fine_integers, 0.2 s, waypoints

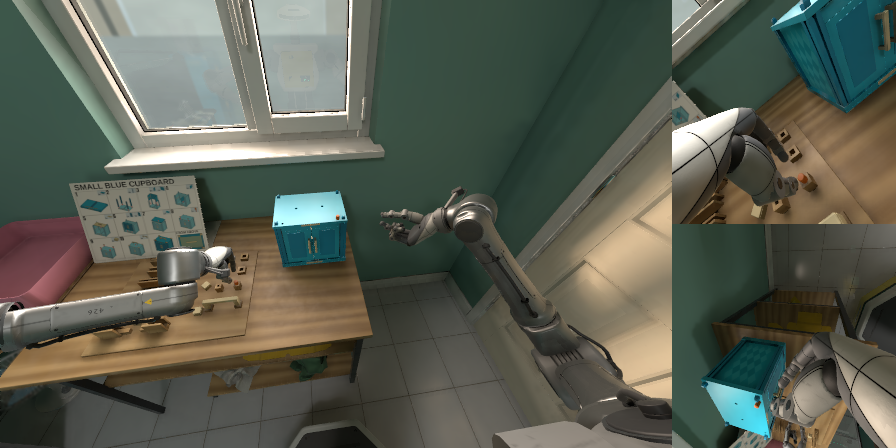R 614 -213 255, 56 83 -4, -2 -3 -100, 7, tips 16 33 134, 17 68 136, 7 47 80, -11 43 71. L 597 275 90, 4 0 -100, -100 8 -4, 13, tips 15 -31 134, 16 -72 136, 7 -47 81, -11 -44 72. Base. Head -7 42. Camera 138 -9 695, 73 -9 -68, -12 -99 0
61399,-21330,25549,-15551,4764,-4600,744,1574,3349,13423,1688,6755,13571,694,4670,7972,-1072,4335,7131,59721,27530,9011,-21084,22907,-428,1259,1527,-3052,13408,1613,-7153,13605,664,-4709,8057,-1115,-4368,7161,0,0,0,-1180,7376

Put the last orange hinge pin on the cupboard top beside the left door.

61380,-21356,25563,-15540,4763,-4602,768,1557,3349,13422,1670,6817,13562,689,4677,7982,-1074,4335,7140,59732,27558,7815,-21150,22778,-520,1272,1512,-3063,13406,1591,-7220,13643,656,-4694,8049,-1114,-4368,7170,0,6,0,-1176,7376
